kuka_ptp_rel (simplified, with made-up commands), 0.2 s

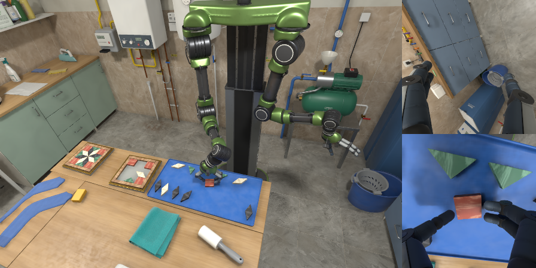R joints -30 6 89 -40 -103 -82, 469 -78 874, 1 0 -100, -26 97 0, 47, tips 0 -32 129, 12 32 131, -12 32 131. L joints 74 -18 124 -12 -100 -15, 156 585 951, 17 68 -71, -48 -58 -66, 126, tips 0 75 145, 12 -74 147, -12 -74 147. Torso joints 728. Base. Camera 1182 211 1874, -70 -30 -65, -32 94 -9

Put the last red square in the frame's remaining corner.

R: PTP_REL {A1 -0.05, A2 0.02, A3 -0.95, A4 0.15, A5 0.69, A6 0.65}
R: GRIP(47.2)
